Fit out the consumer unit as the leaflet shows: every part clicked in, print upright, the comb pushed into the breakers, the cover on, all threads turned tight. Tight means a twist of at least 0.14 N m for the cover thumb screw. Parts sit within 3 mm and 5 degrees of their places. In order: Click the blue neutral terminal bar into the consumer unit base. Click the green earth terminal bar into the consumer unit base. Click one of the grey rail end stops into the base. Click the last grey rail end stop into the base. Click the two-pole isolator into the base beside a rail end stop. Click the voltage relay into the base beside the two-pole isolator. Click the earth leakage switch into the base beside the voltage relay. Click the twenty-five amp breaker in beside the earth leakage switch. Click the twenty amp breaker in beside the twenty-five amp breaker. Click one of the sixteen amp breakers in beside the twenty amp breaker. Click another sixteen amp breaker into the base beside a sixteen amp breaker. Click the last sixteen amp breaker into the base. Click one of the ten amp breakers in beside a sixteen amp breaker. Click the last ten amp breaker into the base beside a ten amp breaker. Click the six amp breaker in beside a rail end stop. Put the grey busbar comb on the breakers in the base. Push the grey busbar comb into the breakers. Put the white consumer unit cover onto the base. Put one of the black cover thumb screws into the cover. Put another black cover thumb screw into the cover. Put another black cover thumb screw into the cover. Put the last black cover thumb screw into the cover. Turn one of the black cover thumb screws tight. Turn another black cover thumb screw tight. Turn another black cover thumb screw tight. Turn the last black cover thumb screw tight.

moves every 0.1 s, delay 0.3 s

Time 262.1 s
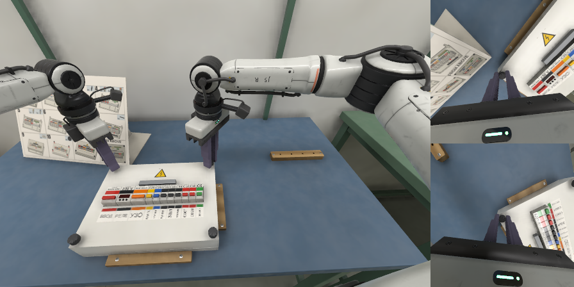C542 R496599338500600500446500416019e568527318 L423599335500600500576500435019e396528265

R500500500500551500500 L500500501500551500500
R499500500500555500500 L499500501500555500500e499499498
R499500500500556500500 L499500501500556499500
R499500500500556500500 L500500501500556500500
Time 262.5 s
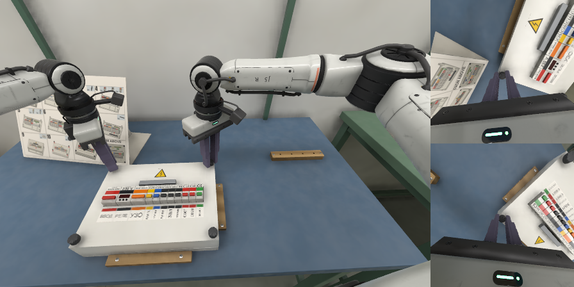C542 R496599338500600500417500444018e568526318 L423599335500600500544500410018e396529265

R499500500500556500500e499494499 L500500501500556500500
R499500500500556500500 L500500501500556500500
R499500500500556500500 L500500501500556500500e501499501
R499500500500556500500 L500500501500556500500
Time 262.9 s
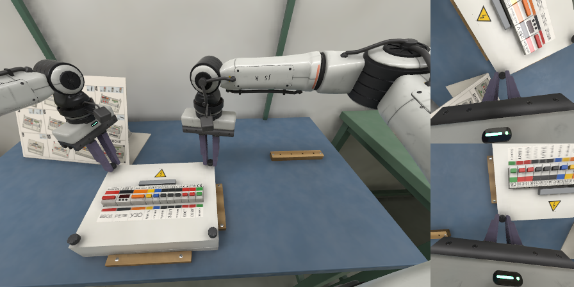C542 R496599338500600500403500526018e568524317 L422599335500600500461500408018e395529265

R499500500500556500500 L500500501500557500500
R498500500500556500500e497493499 L500500501500557500500
R498500500500556500500 L500500501500556500500
R498500500500556500500 L500500502500556500500e501501501
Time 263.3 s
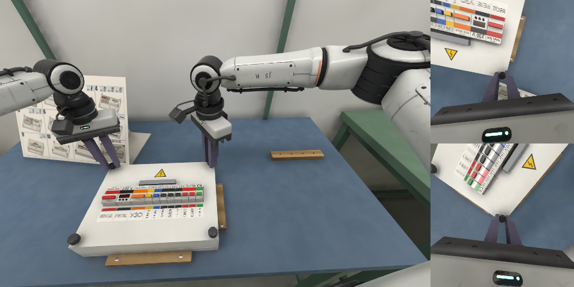C542 R496599338500600500457500590018e568522317 L422599335500600500405500470018e395530265

R499500500500556501500 L500500502500556500500
R499500500501556501500 L500500501500556500500e501499501
R499500501500556500500 L501500501500556500500
R499500501500556500500e496491498 L501500501500556500500
